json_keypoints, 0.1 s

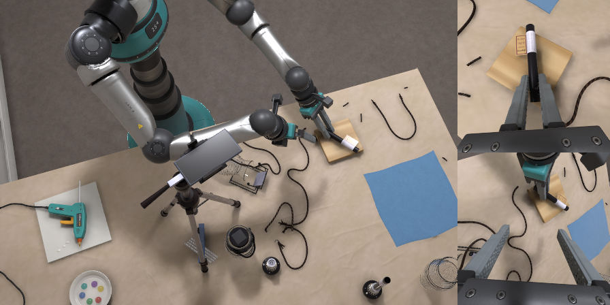R 535 -15 156, 31 37 -87, 89 20 41, 80. L 595 104 32, 60 -11 -79, -12 -99 5, 16. Camera 715 -616 1582, -22 31 -93, 87 49 -5
{"right": {"points": [497.5, -59.3, 260.9, 490.7, -24.6, 135.8, 579.9, -4.6, 176.4]}, "left": {"points": [523.1, 117.7, 127.5, 593.1, 86.4, 33.4, 597.2, 121.7, 31.5]}}

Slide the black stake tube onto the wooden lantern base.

{"right": {"points": [497.6, -59.3, 260.9, 490.7, -24.6, 135.8, 579.9, -4.7, 176.4]}, "left": {"points": [523.2, 117.7, 127.5, 592.2, 79.0, 33.8, 598.1, 129.2, 31.1]}}
